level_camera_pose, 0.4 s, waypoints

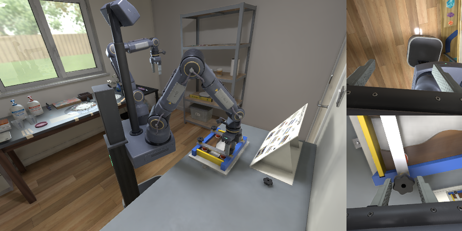R 270 553 662, -1 100 0, 77 1 64, 48. L -151 239 1314, 0 100 0, 52 0 -86, 110. Base. Camera 653, -3 44 90, 100 6 0
R567638415499600500577501564048 L462560579500600500552500414110 B500500500

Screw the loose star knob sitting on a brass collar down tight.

R567639415500600500558500581008
